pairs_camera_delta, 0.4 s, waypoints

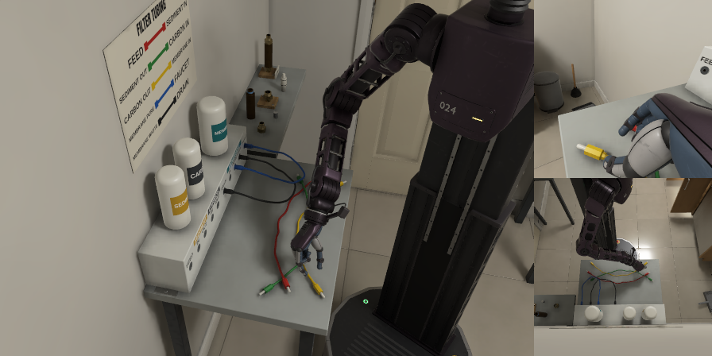R 114 229 1213, 26 94 20, -87 32 -37, 17, tips 13 19 104, 12 60 105, 5 36 62, -8 33 56, -18 33 50. Base. Camera 1851, 0 -75 -67

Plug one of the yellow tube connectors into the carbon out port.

position x=+8 y=+19 z=-2 rotation rx=+0.4 ry=+0.0 rz=-0.7 grip=-17 thumb thumb_x=+1 thumb_y=+14 thumb_z=-3 index index_x=+2 index_y=-13 index_z=-3 middle middle_x=+0 middle_y=+0 middle_z=+0 ring ring_x=+0 ring_y=+0 ring_z=-1 little little_x=+1 little_y=+0 little_z=-1 | base forward=+0 left=+0 turn_left=+0.0
